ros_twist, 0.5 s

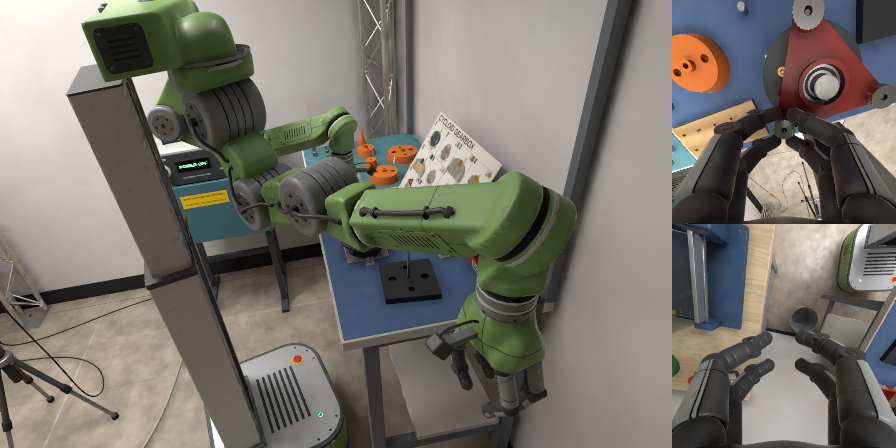R 262 -716 280, 0 0 -100, 0 100 0, 25, tips 18 -20 146, 18 21 146, -18 21 146, -18 -20 147. L 377 13 119, 0 0 -100, -58 -81 0, 5, tips 18 10 147, 18 -10 147, -18 -10 147, -18 10 147. Base. Camera 9 -951 759, 27 79 -56, 92 -38 -11

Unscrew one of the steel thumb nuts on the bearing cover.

right_twist: {linear: {x: 0.000, y: 0.000, z: 0.000}, angular: {x: 0.00, y: 0.00, z: 0.00}}
right_gripper: {position: 0.025}
right_thumb: {thumb_x: 0.000, thumb_y: 0.000, thumb_z: 0.000}
right_index: {index_x: 0.000, index_y: 0.000, index_z: 0.000}
right_middle: {middle_x: 0.000, middle_y: 0.000, middle_z: 0.000}
right_ring: {ring_x: 0.000, ring_y: 0.000, ring_z: 0.000}
left_twist: {linear: {x: 0.000, y: -0.001, z: 0.000}, angular: {x: -0.01, y: -0.02, z: 0.51}}
left_gripper: {position: 0.000}
left_thumb: {thumb_x: 0.000, thumb_y: -0.016, thumb_z: -0.005}
left_index: {index_x: 0.000, index_y: 0.023, index_z: -0.009}
left_middle: {middle_x: 0.000, middle_y: 0.023, middle_z: -0.009}
left_ring: {ring_x: 0.000, ring_y: -0.024, ring_z: -0.010}
cmd_vel: {linear: {x: 0.000, y: 0.000}, angular: {z: 0.000}}
